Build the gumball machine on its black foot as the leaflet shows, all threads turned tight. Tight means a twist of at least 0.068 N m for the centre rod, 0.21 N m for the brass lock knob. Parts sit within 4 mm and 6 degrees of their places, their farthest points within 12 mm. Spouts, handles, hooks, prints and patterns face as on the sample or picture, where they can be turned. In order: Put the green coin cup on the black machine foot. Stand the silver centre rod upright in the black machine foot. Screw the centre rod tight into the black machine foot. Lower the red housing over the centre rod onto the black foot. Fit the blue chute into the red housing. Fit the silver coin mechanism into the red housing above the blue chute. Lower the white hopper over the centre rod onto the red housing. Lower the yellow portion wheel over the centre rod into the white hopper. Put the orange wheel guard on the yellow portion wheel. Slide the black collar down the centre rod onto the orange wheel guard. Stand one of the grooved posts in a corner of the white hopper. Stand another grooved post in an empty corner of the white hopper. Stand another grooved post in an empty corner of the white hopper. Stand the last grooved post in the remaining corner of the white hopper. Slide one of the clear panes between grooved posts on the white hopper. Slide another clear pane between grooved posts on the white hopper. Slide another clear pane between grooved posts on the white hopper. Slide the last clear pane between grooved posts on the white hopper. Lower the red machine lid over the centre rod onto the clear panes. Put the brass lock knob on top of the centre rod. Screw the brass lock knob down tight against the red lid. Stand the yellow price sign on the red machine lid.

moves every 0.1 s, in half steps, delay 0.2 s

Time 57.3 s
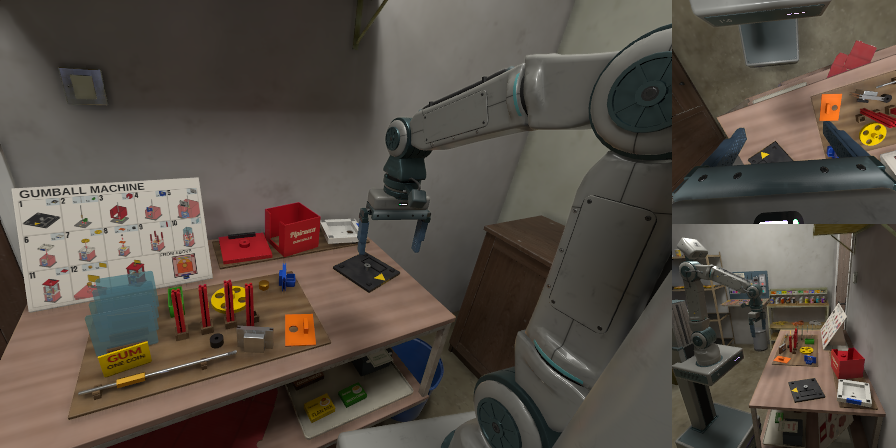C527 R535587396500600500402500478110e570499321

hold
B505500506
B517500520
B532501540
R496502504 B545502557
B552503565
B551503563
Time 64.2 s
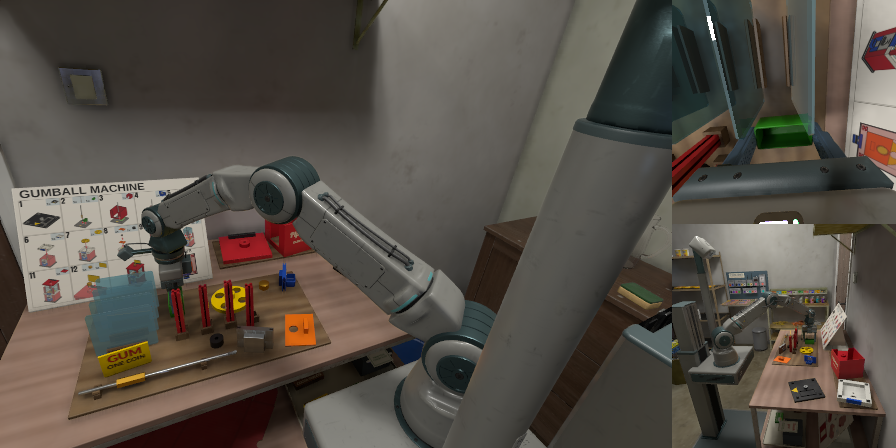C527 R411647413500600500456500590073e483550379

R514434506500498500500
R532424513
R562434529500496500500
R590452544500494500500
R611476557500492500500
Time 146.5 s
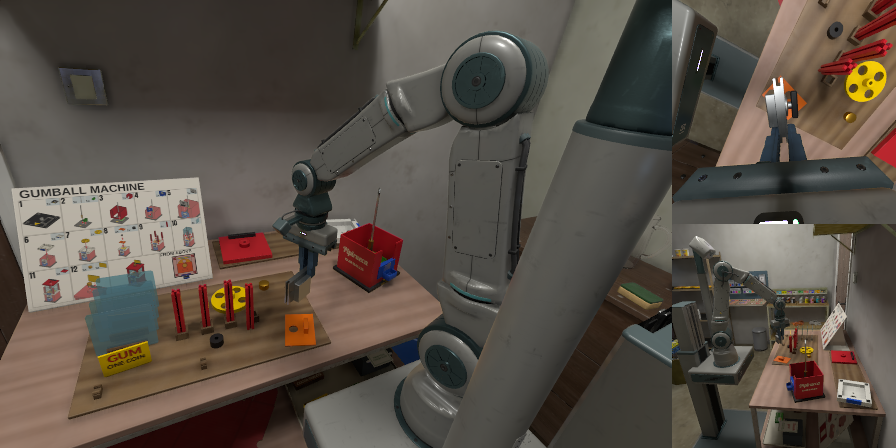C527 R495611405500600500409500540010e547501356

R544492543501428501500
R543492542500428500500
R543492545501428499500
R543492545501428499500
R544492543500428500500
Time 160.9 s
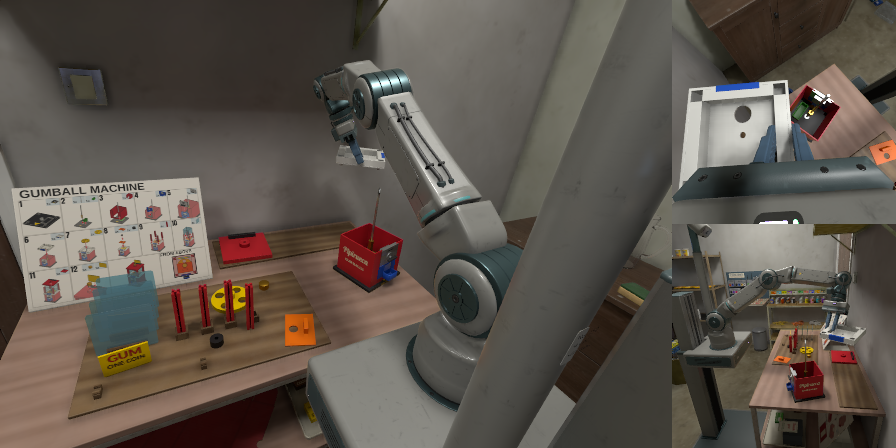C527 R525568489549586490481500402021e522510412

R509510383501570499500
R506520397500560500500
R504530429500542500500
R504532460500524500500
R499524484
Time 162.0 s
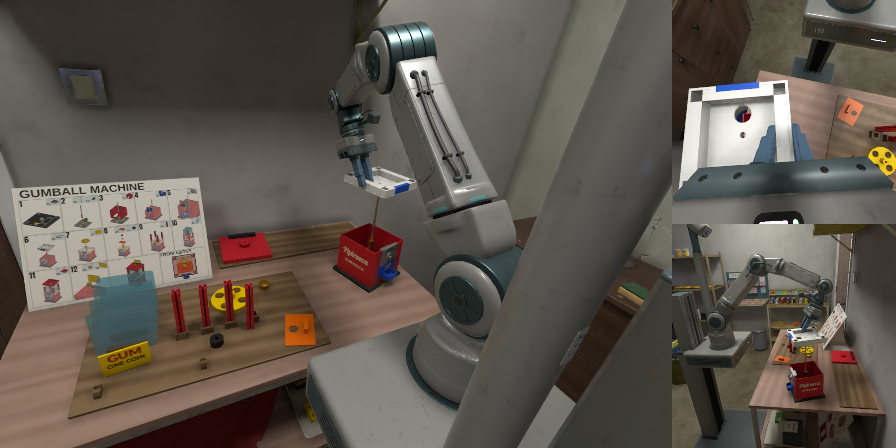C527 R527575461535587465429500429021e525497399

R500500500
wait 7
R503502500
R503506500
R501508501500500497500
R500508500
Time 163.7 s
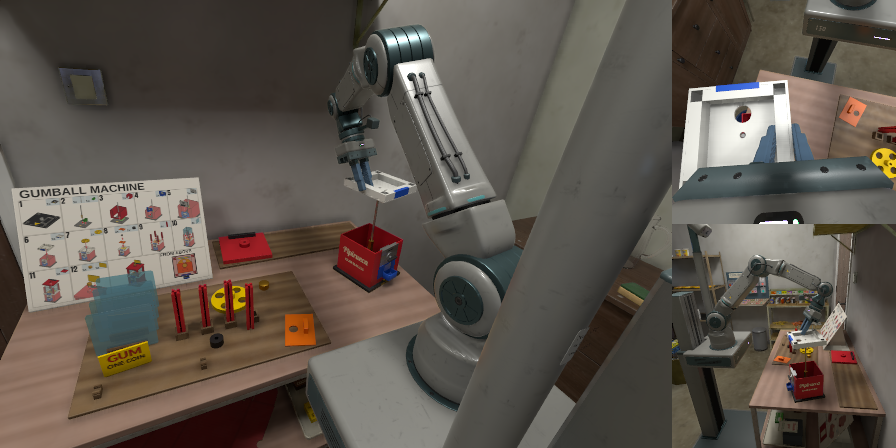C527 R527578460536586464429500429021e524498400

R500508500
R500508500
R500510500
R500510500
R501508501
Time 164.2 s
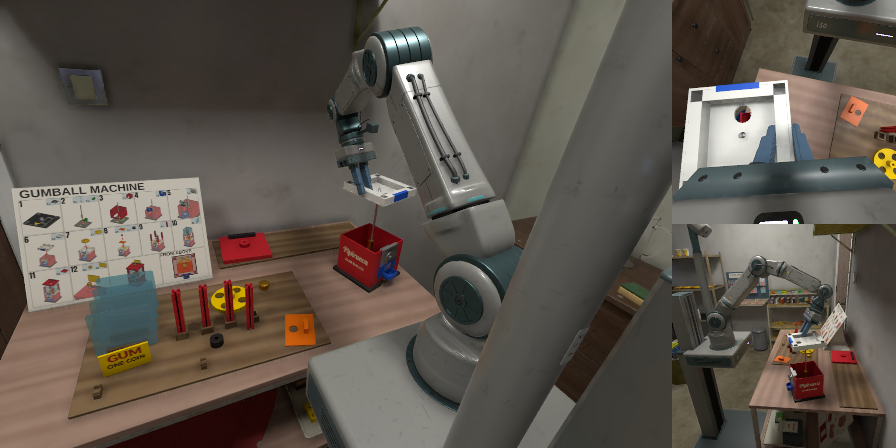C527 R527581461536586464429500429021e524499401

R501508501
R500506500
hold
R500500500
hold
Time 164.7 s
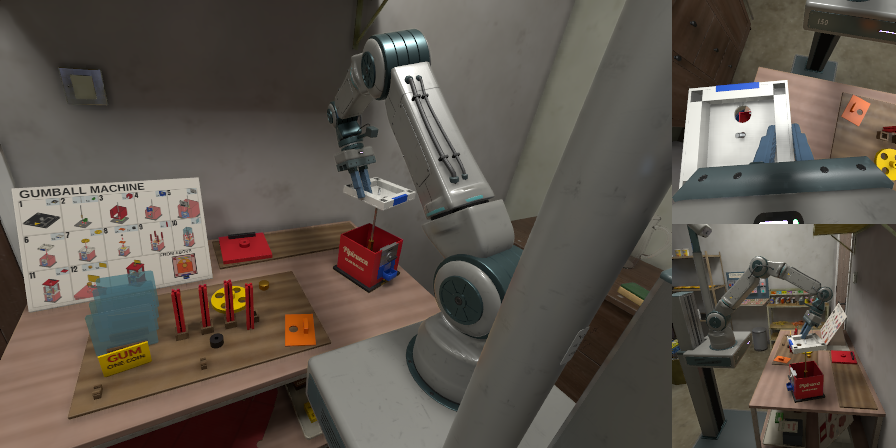C527 R527583461536586464429500429021e524499402

hold
R501508499
R501518499
R500536500
R500550500
R500560500501502499500e484524515
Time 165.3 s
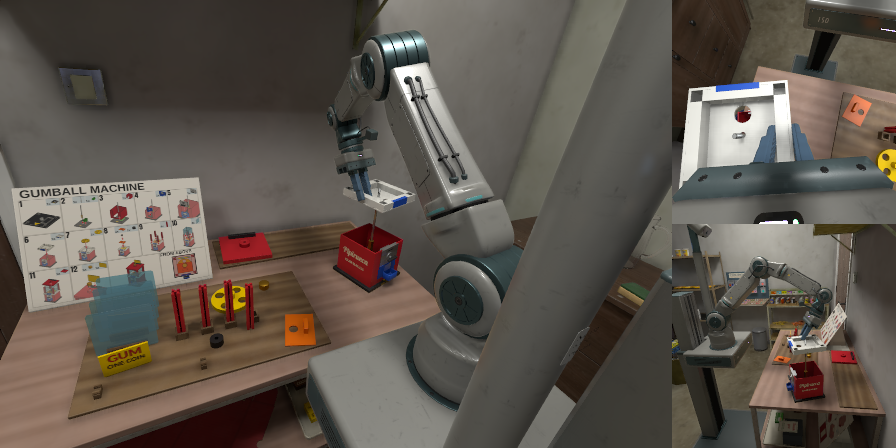C527 R528586460536586464430500429021e523501403

R501566501e483526517
R501568501e484528518
R500568500e487530521
R501562499e490528518
R501554499e491526517
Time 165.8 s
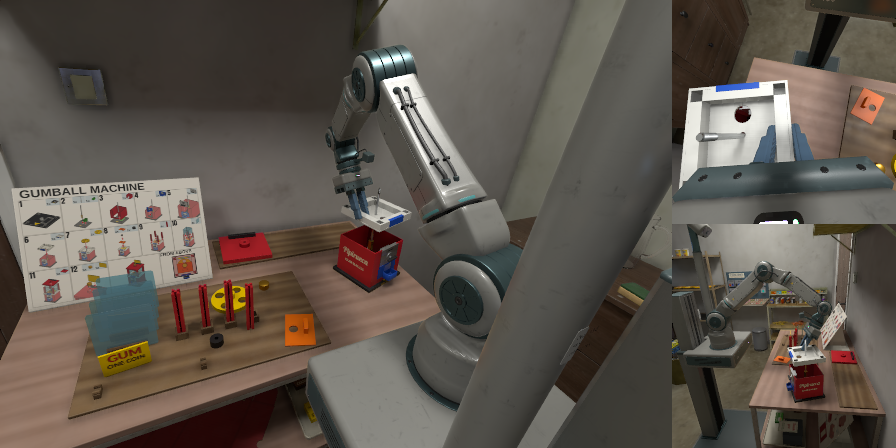C527 R528603461536586464429500430021e520508408

R503540500e493520513
R501524501e494514508
R500510500e496506504
Re497502500
hold
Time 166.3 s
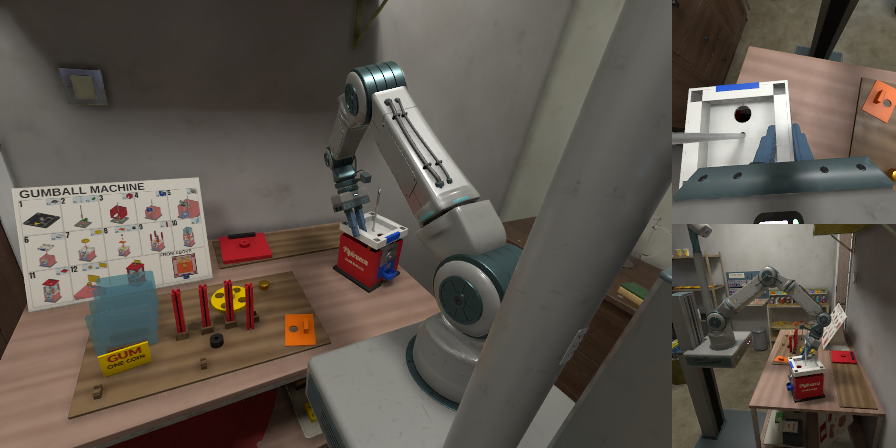C527 R528614461536586464429500429021e518512411

hold
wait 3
R501496499
hold
hold
hold
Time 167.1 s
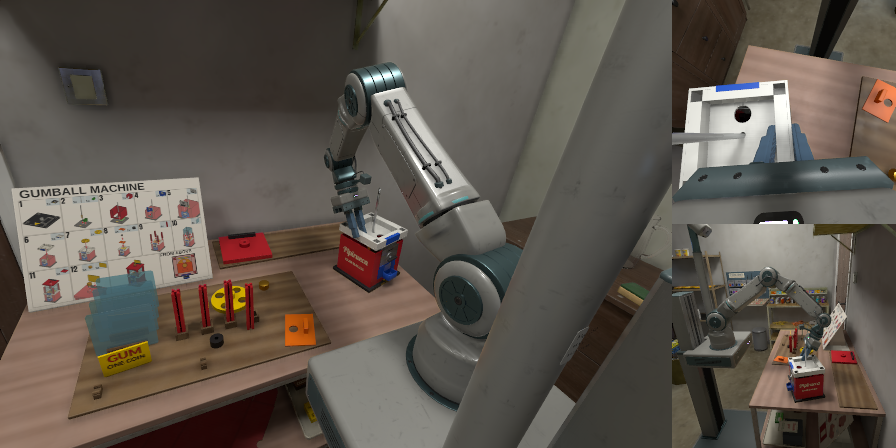C527 R528614460536586465429500429021e518512410

R501500499
R501504499
R501508499
R500510500
R500510500
R501510499
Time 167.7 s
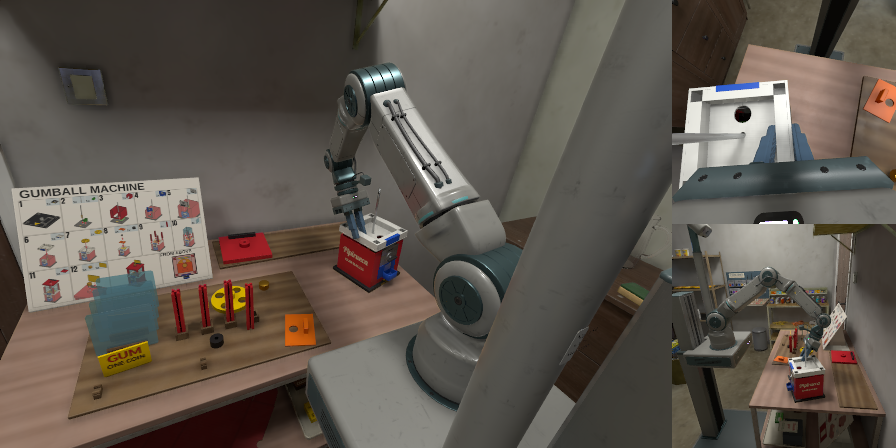C527 R528615460536586465429501429021e518513411

R501508499
R501508499
R500510500
R500498500
hold
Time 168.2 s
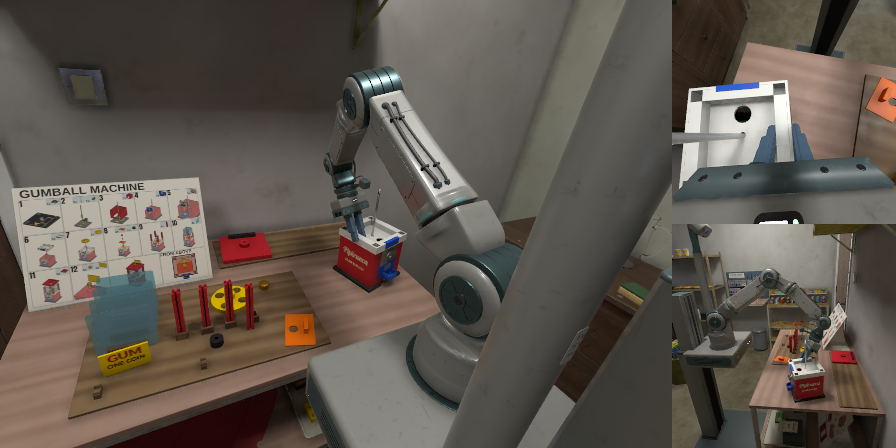C527 R528617460536586464429501429021e518514412

hold
hold
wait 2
R501500499500500500521
hold
hold
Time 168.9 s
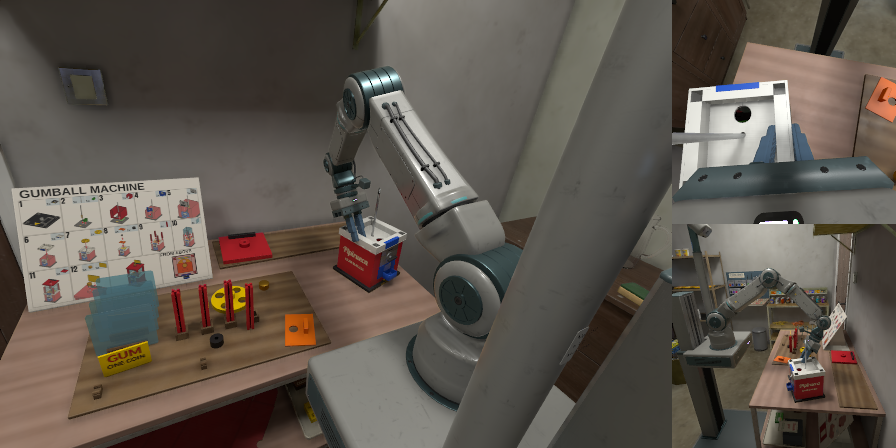C527 R528617460536586464429500429024e518514412

hold
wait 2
R500482500
R499462499
R492450494499506501500
R479454487497512500500
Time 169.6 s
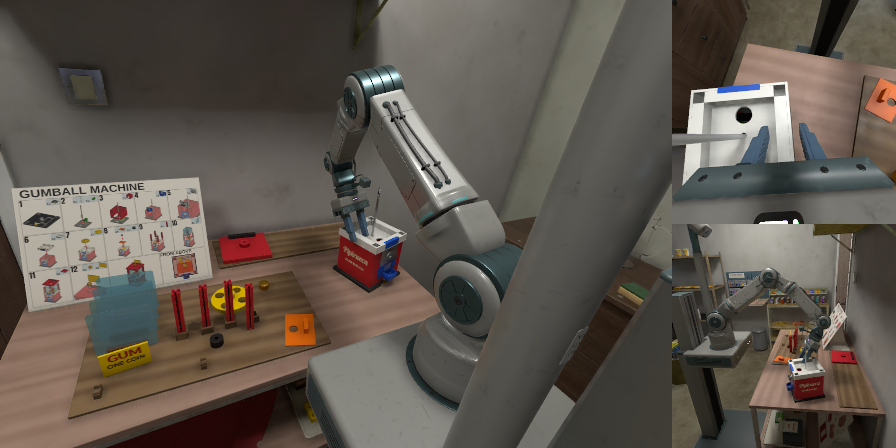C527 R528614460536586464429500429042e518512410

R451472475494526500500
R423494460490542498500
R398516449486554500500
R384530443484560501500
R378536440484564501500
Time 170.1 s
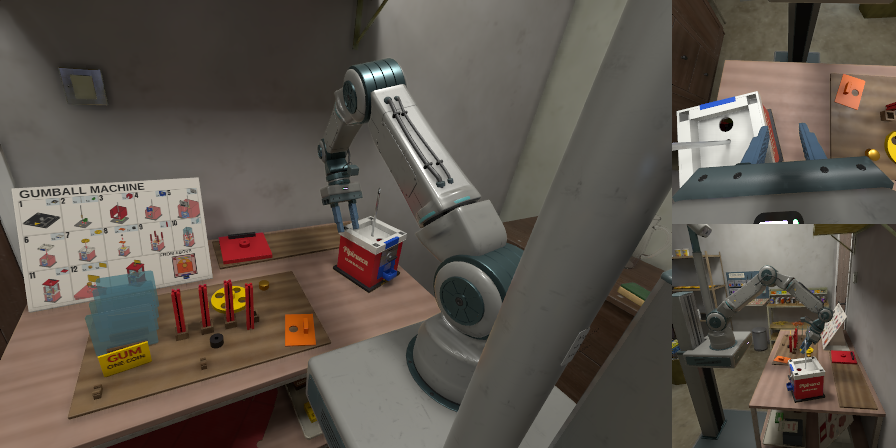C527 R513609453524584451412497452042e516512409

R375538440486566500500
R375538443486566500500e472524497
R374538444486566503500e472520494
R375538445486566503500
R374538447486566500500
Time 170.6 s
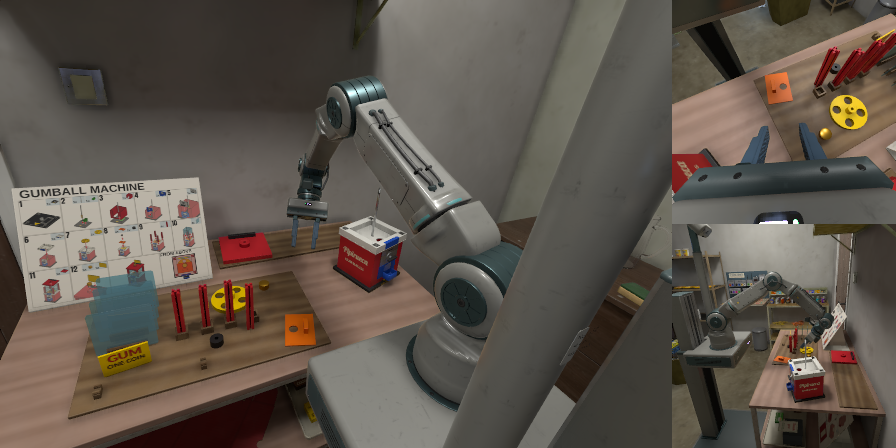C527 R481618438491577436400495507042e509519410

R375538448486566500500
R378540451487566501500
R392546457489558503500
R411550466490548501500
R444546479494532500500e477524497
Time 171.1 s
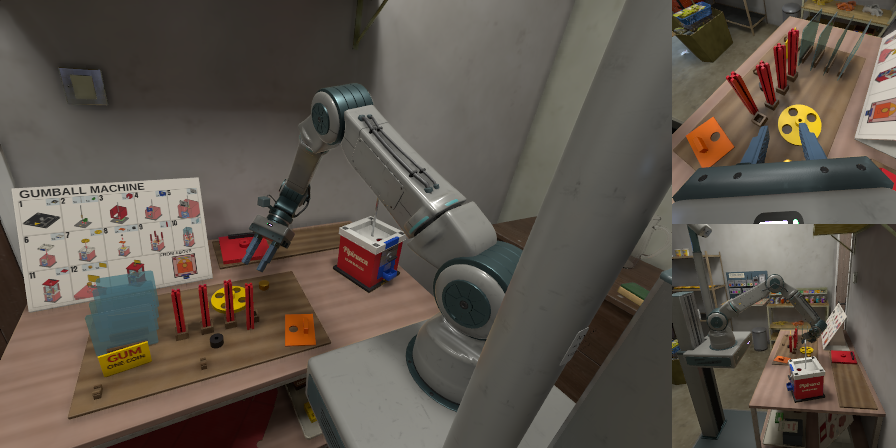C527 R450629425457569442419499559042e503522407

R472538491497516500500
R492522497500506500500
hold
hold
R500500500
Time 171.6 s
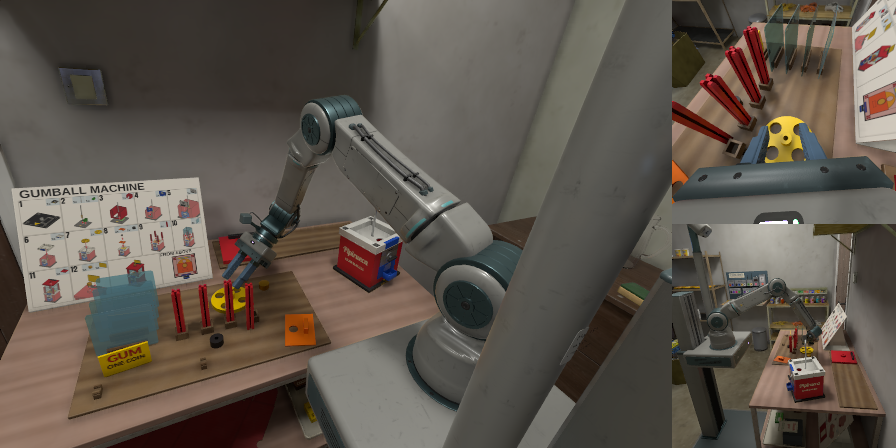C527 R442636422448568447429501571042e500527407

hold
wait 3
R500522500
R499542499
R499552499
R500544500
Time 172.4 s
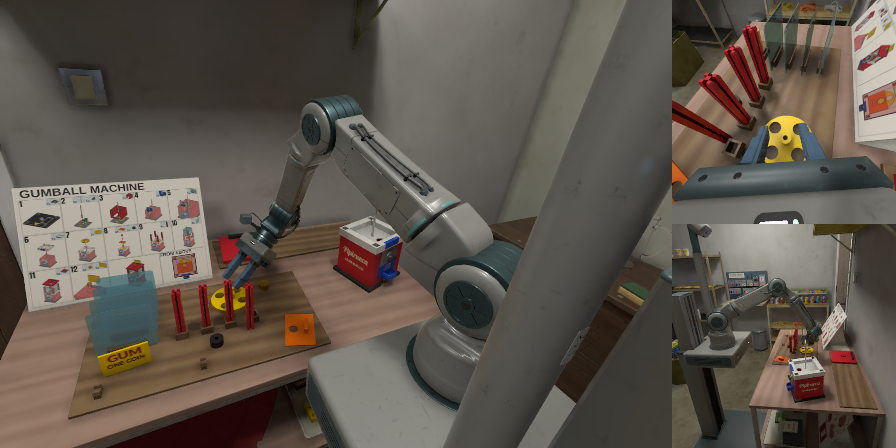C527 R442639422448568447429501571042e499530408

R501528501
hold
hold
R501498499500500500460
R501500499500500500460
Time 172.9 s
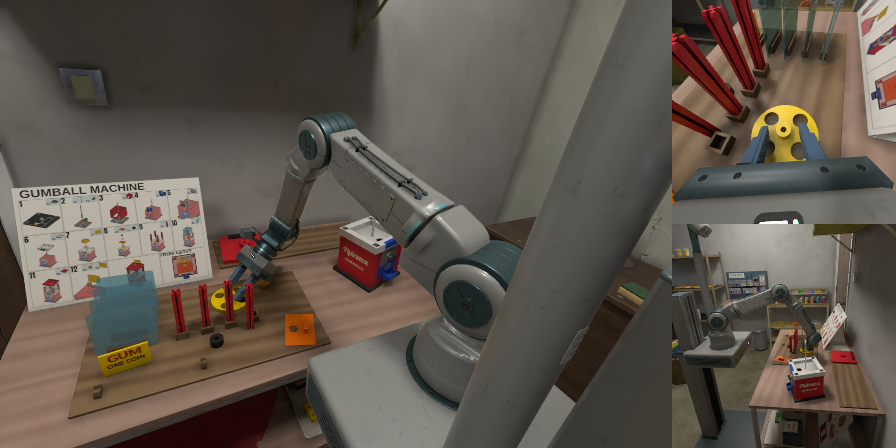C527 R442647422448568447429501571042e498535410

R500500500500500500470
hold
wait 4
R500480500
R503458500
R520428509501504501500
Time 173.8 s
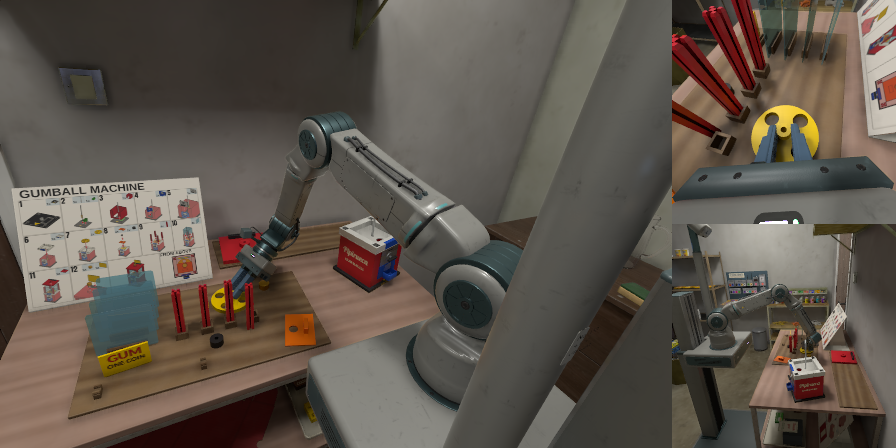C527 R442647422448568447429501571019e498534409

R538410519500508500500
R563400534500512500500e546418484
R578402541499514501500e553422485
R587404544499516501500
R590406547500516500500
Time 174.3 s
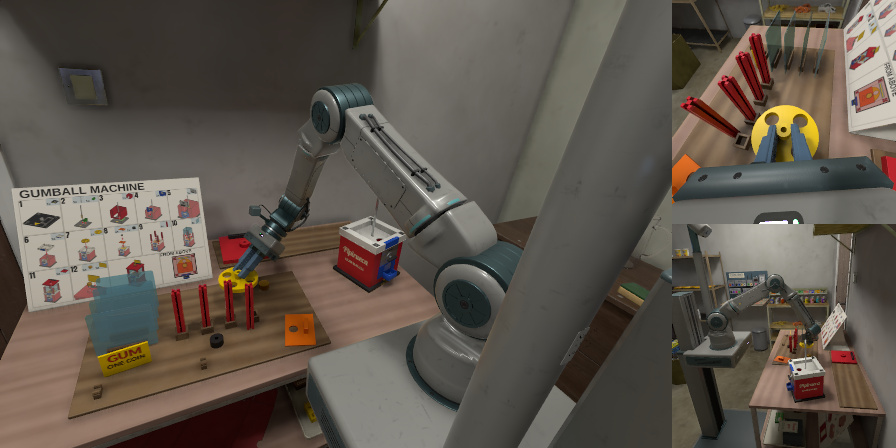C527 R449629426446568451433500574019e505519406

R590408547500516500500
R590408547500516500500
R591408545499516499500
R591408545500516500500
R591410545499516501500
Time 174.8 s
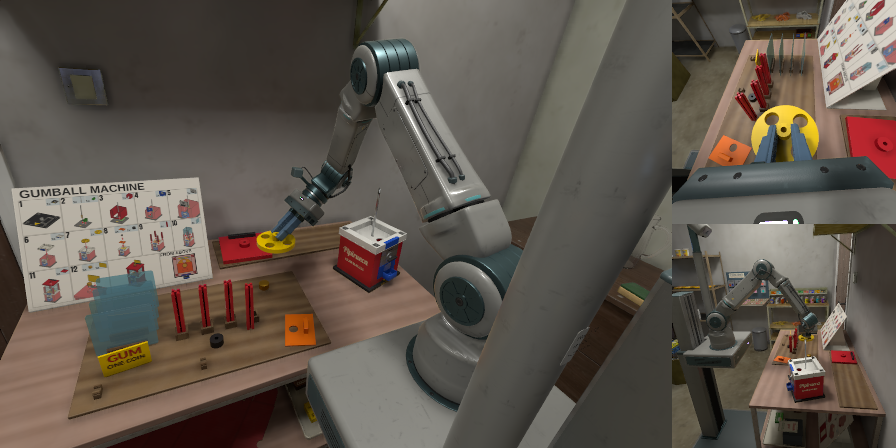C527 R474602439438568460446500584019e524498401

R591410548499518501500
R595414550500518500500
R598418550500518500500e541476485
R604426553500518500500
R607436556500520500500
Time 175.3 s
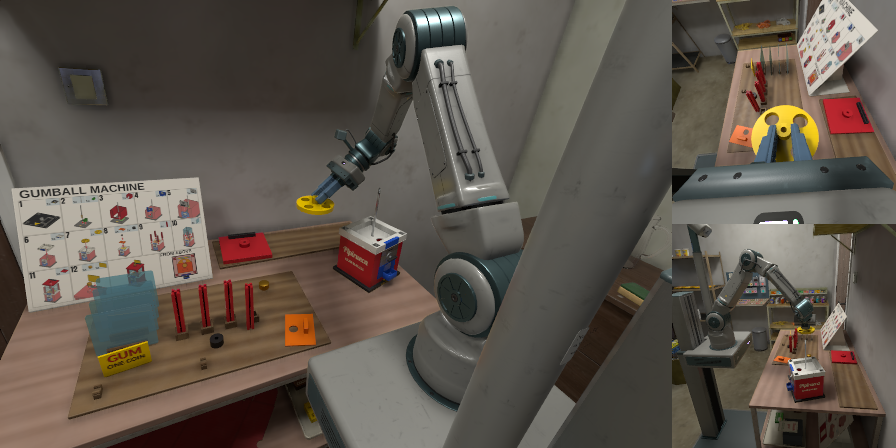C527 R498579451432567471460500592019e538489396

R612454559500522500500
R616474560500522500500
R608500557500520500500
R592518550500516500500
R562530532500512500500
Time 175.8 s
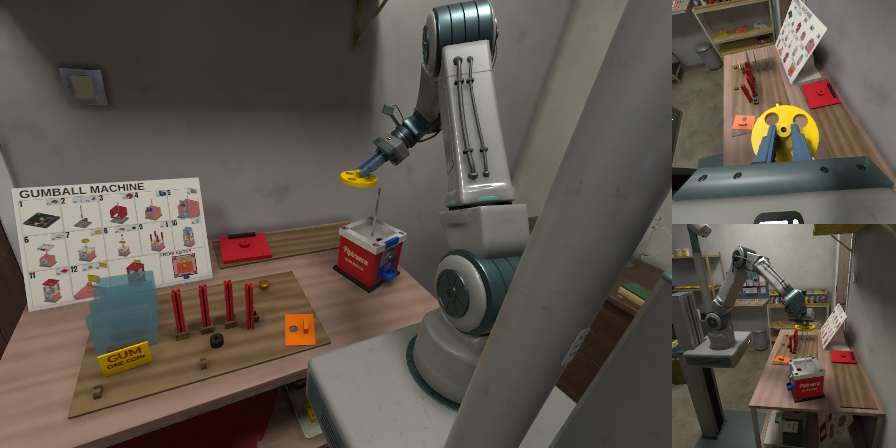C527 R527567465428567484478500597019e549490400

R532532516
R508520506
R501508501
hold
hold
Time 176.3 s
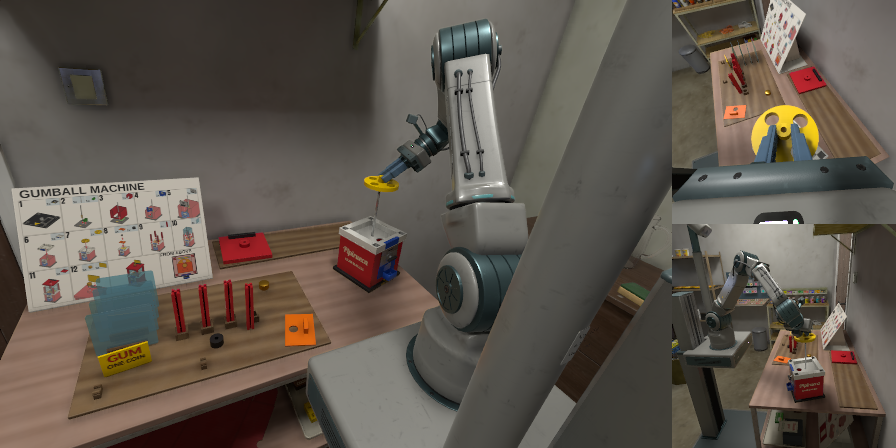C527 R538573471427567488485500599019e552494405

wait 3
R499500501
R497502503
R497506503
R497510503
R499510501
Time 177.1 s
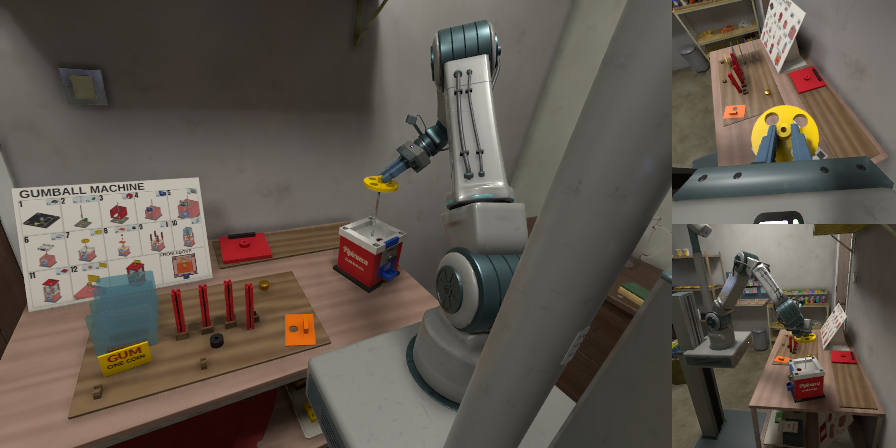C527 R538573472427567488484500599019e552494406

R500510500
R501510499
R501512499
R500512500
R500512500
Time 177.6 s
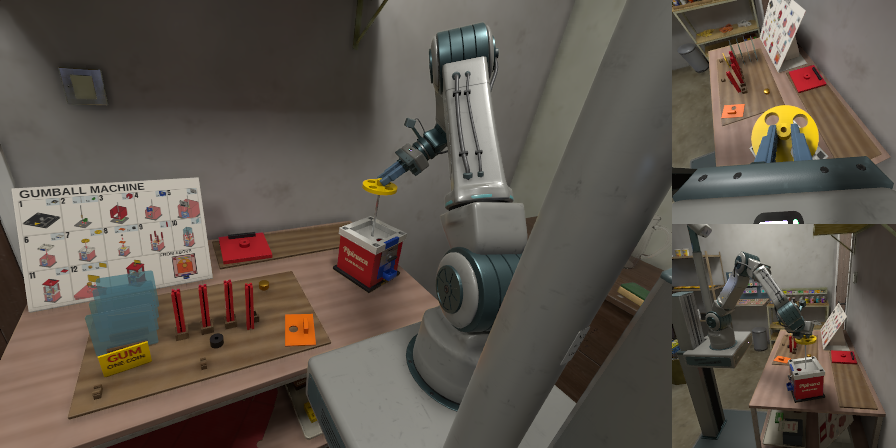C527 R537576472427567488484500599019e552495407

R500510500
R500510500
R500510500
R500510500500502500500
R500510500
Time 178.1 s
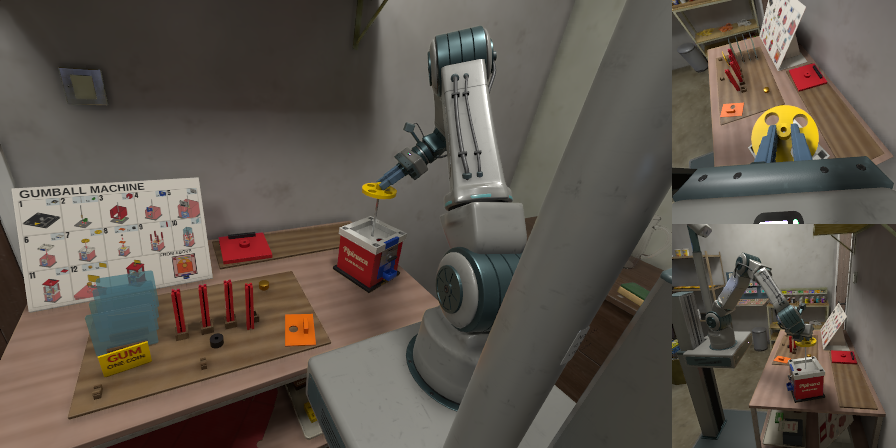C527 R537579472427567488484500599019e552496408

R501512499
R500500500
hold
hold
hold
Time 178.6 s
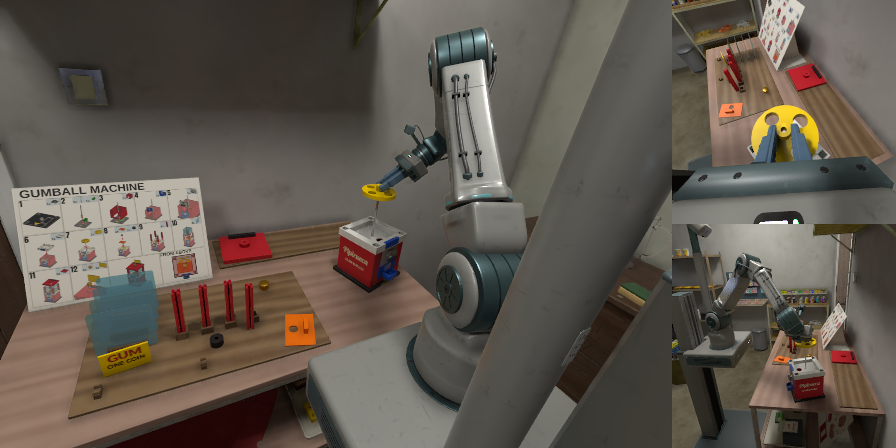C527 R538580472427567489485500599019e552496408

hold
hold
hold
R500502500
R500506500
R500508500
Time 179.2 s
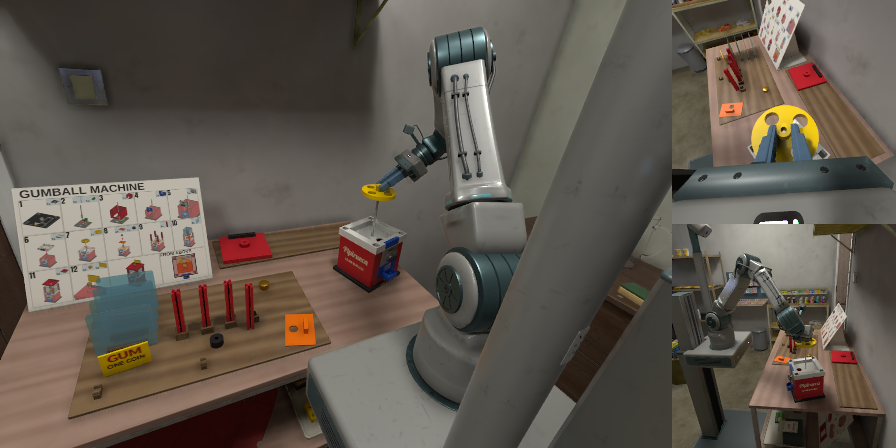C527 R537580472427567489485500599019e552496408

R500508500
hold
hold
hold
R500508500
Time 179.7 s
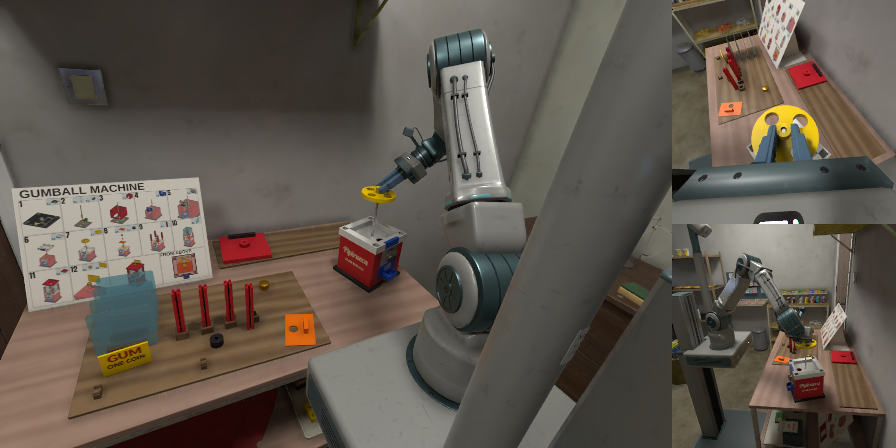C527 R537581472427567489485500599019e552497408

R500520500
R500536500
R500546500
R500556500
R500562500
R500566500
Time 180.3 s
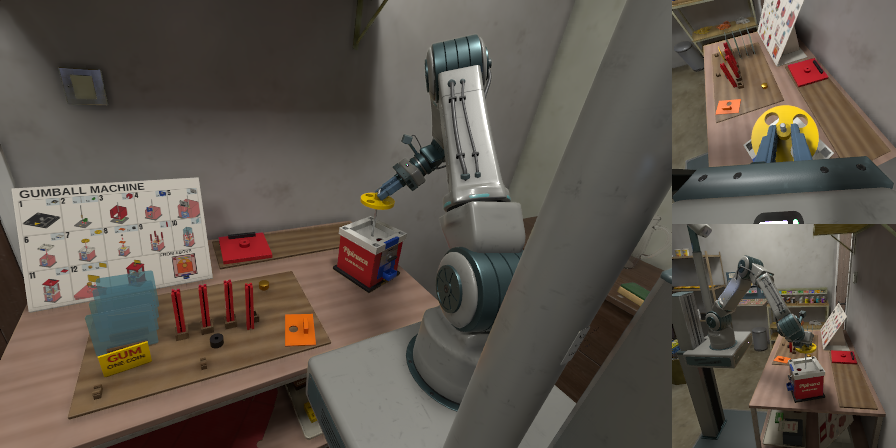C527 R537589472427567489485500599019e552501412

R500566500
R500566500
R500562500
R500554500
R500544500
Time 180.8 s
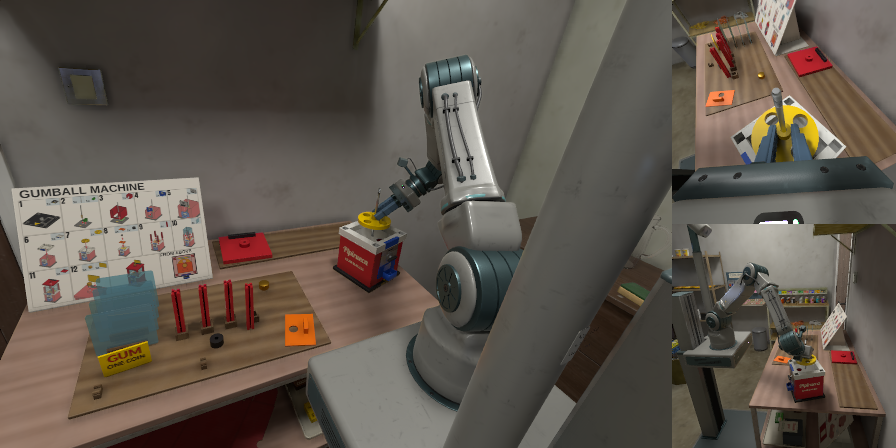C527 R537606472427567489485500599019e553509419

R500530500
R500518500e494514508
R500508500
hold
hold
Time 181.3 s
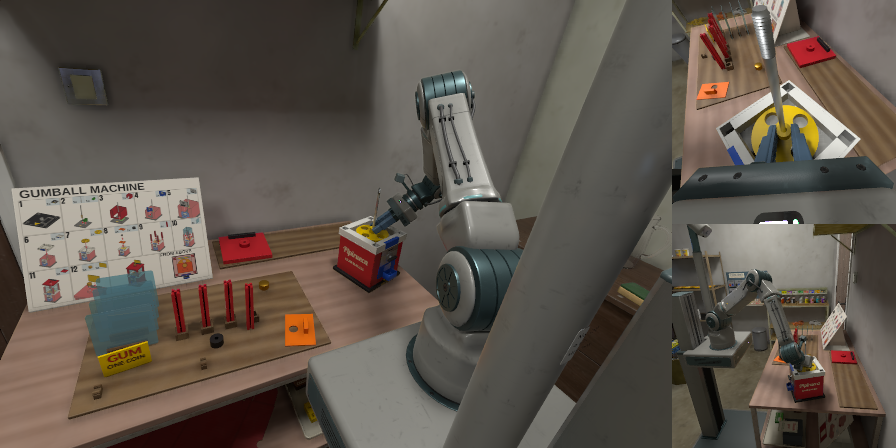C527 R538614472427567489485500599019e552513422

R500500500
hold
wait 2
R500500500500500500522
hold
hold
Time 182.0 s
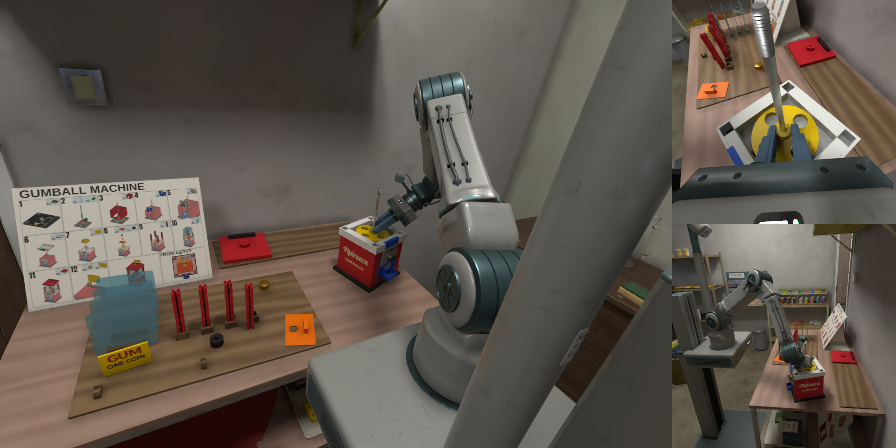C527 R537614472427567489485500599028e552513422

hold
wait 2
R503482500
R506460500
R510424502
R513398502
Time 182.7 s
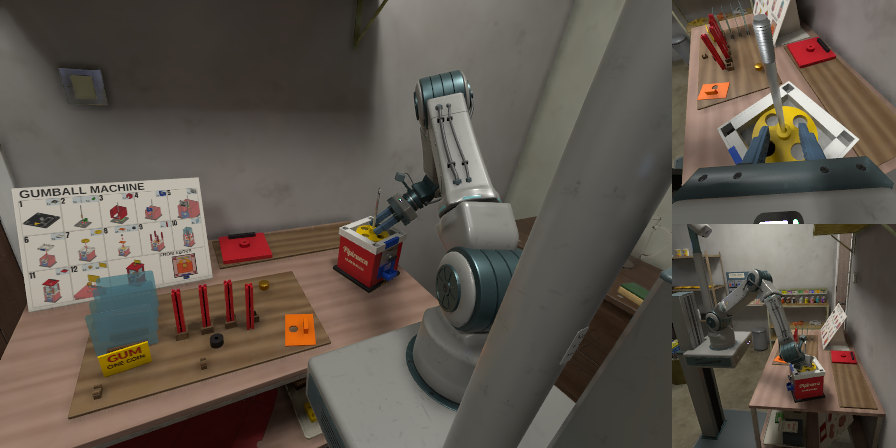C527 R538611472427567489485500599041e552511421

R517376503
R517368500
R516364496500496500500
R509370489501492501500e501454452
R492394469503480500500
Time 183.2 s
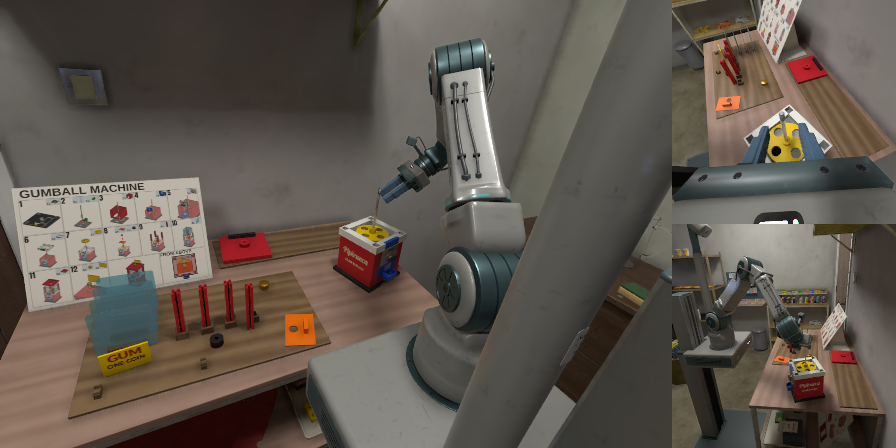C527 R542580472427567488485500599041e554497409

R473426449503468497500
R452464427504456496500
R439498411506446497500
R432536404507442496500
R432562404506440494486
